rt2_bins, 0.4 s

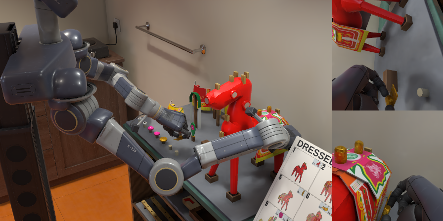R 699 -202 156, 7 49 -87, 92 29 24, 6, tips 18 32 106, 18 62 109, 6 45 62, -10 43 56, -22 42 51. L 451 89 70, 45 28 -85, -69 71 -13, 7, tips 18 -31 106, 18 -62 109, 7 -44 65, -10 -41 58, -21 -41 53. Base. Camera 134 -1200 832, 18 88 -44, 98 -21 -4

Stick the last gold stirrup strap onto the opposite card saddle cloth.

0 128 128 128 128 128 128 255 128 128 129 128 128 128 128 128 128 128 128 128 128 128 128 154 112 140 84 149 156 255 128 128 128 128 128 128 128 127 127 127 127 128 128 127 127 128 128 128
